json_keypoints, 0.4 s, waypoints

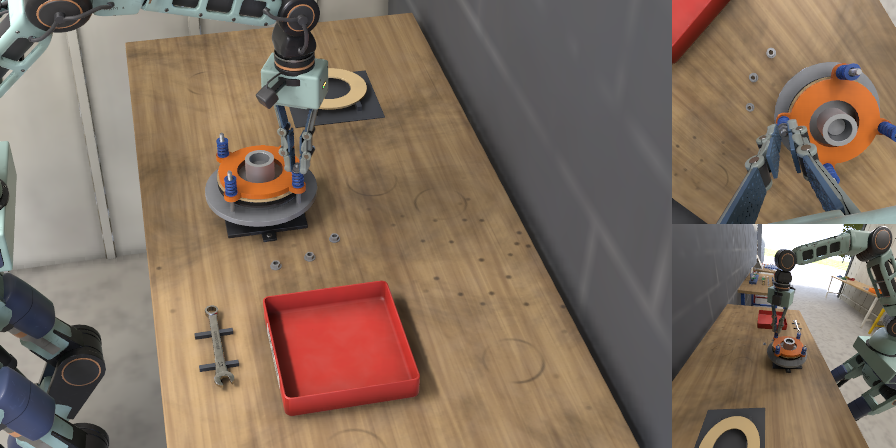R 584 -57 141, -1 0 -100, -90 44 1, 13. Base. Camera 363 -1563 1231, 14 76 -63, 98 -19 -1
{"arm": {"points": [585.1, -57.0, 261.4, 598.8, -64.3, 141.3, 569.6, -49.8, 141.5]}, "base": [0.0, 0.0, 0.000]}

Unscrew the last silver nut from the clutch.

{"arm": {"points": [584.8, -57.2, 261.8, 596.8, -49.6, 141.8, 571.6, -63.4, 141.9]}, "base": [-0.4, 0.5, 0.000]}
